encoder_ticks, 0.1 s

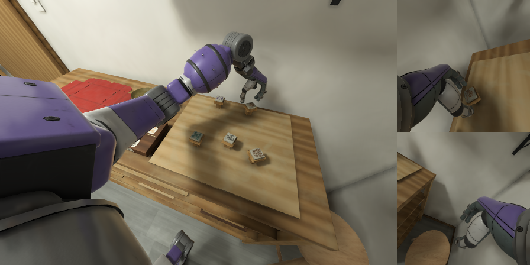R joints 68 54 -6 101 59 -90 5, 551 -371 951, 0 0 -100, 99 17 0, 46, tips 15 16 124, 23 77 125, 6 77 125, -10 40 66. L joints 87 30 -31 78 55 -80 -9, 658 191 896, -1 0 -100, -85 53 1, 54, tips 15 -12 124, 24 -81 126, 6 -82 126, -10 -41 66. Torso joints 355. Base. Head 41 50. Camera 166 50 1230, 48 42 -77, 65 -76 0
2824,2660,1974,3194,2720,1024,2100,46,15,16,124,23,77,125,6,77,125,-10,40,66,3042,2391,1692,2930,2670,1136,1941,54,15,-12,124,24,-81,126,6,-82,126,-10,-41,66,355,0,0,2048,2513,2618

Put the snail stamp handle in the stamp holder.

2824,2660,1975,3194,2720,1024,2101,47,15,16,124,23,76,125,6,77,125,-10,40,66,3047,2370,1685,2895,2666,1159,1915,54,15,-12,124,24,-82,126,6,-82,126,-10,-40,65,355,0,0,2048,2513,2618
